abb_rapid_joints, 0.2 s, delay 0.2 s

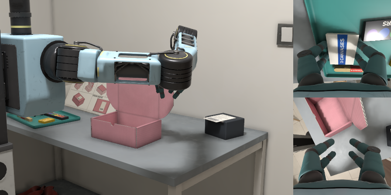R joints 82 58 -69 97 -77 88 -118, 501 -208 212, 4 39 -92, 93 -36 -11, 35, tips 19 -26 131, 19 25 131, -19 25 131, -19 -25 131. L joints 55 74 -66 60 -93 77 -110, 439 597 18, 0 0 -100, -8 -100 0, 67, tips 19 41 131, 19 -41 131, -19 -42 131, -19 41 131. Torso joints 648. Base. Camera -595 -1122 485, 72 67 -20, 68 -73 0
T_ROB_R: MoveAbsJ [82.0,57.5,-69.3,96.5,-76.5,87.9,-117.8], vmax, fine, tool0;
T_ROB_R: g_MoveTo 34.6;
T_ROB_R: Set_thumb [18.6,-25.6,131.2];
T_ROB_R: Set_index [18.6,25.2,131.1];
T_ROB_R: Set_middle [-18.6,25.3,131.0];
T_ROB_R: Set_ring [-18.6,-25.1,130.9];
T_ROB_L: MoveAbsJ [55.2,74.0,-65.9,60.5,-93.1,77.2,-109.7], vmax, fine, tool0;
T_ROB_L: g_MoveTo 66.6;
T_ROB_L: Set_thumb [18.6,41.5,131.2];
T_ROB_L: Set_index [18.6,-41.4,130.9];
T_ROB_L: Set_middle [-18.6,-41.8,131.0];
T_ROB_L: Set_ring [-18.6,41.0,131.0];
Set_torso [647.6];
Set_base [0.0,0.0,0.0];

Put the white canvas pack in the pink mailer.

T_ROB_R: MoveAbsJ [82.0,57.6,-69.3,96.6,-76.5,87.8,-117.8], vmax, fine, tool0;
T_ROB_R: g_MoveTo 35.1;
T_ROB_R: Set_thumb [18.5,-25.8,131.3];
T_ROB_R: Set_index [18.6,25.6,131.5];
T_ROB_R: Set_middle [-18.6,25.3,131.7];
T_ROB_R: Set_ring [-18.6,-25.4,131.7];
T_ROB_L: MoveAbsJ [57.2,76.4,-64.9,64.6,-93.6,80.5,-107.7], vmax, fine, tool0;
T_ROB_L: g_MoveTo 49.0;
T_ROB_L: Set_thumb [18.6,30.5,130.2];
T_ROB_L: Set_index [18.6,-22.3,128.8];
T_ROB_L: Set_middle [-18.6,-22.7,128.9];
T_ROB_L: Set_ring [-18.6,22.4,129.0];
Set_base [-0.1,0.0,0.0];
